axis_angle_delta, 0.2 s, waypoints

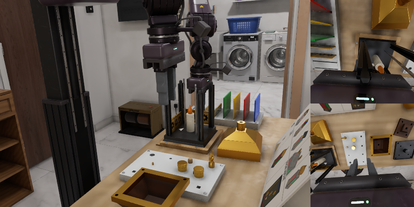R 492 -266 207, 0 0 -100, 0 -100 0, 28. L 452 72 62, 0 0 -100, -1 -100 0, 3. Base. Camera 758 -798 376, -47 83 -29, 88 47 -6

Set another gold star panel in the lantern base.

right position: 0.0 0.1 0.0; rotation: 0.71 0.37 -0.60 0.4
left position: 0.0 0.1 -1.0; rotation: -0.20 -0.79 0.59 0.2; gripper: 1.8
base: 0.0 0.0 0.0
